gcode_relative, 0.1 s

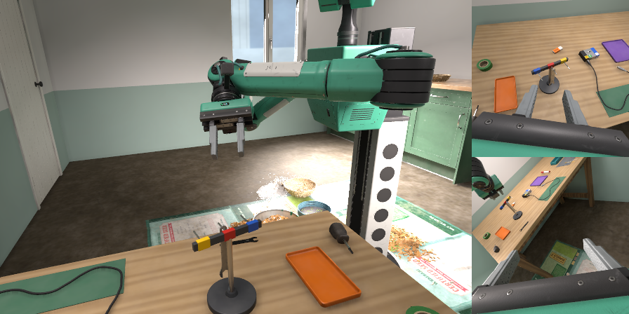R 512 5 271, 42 75 -50, 75 -60 -27, 110. L 571 539 245, 10 77 -63, 98 -20 -9, 43. Camera 629 1113 430, -12 -94 -33, -99 14 -3

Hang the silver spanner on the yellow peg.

T1 G91 G1 X0.1 Y-0.1 Z0.0
T2 G91 G1 X5.8 Y3.2 Z-11.4 A1.3 B-0.6 C4.1 S43.2
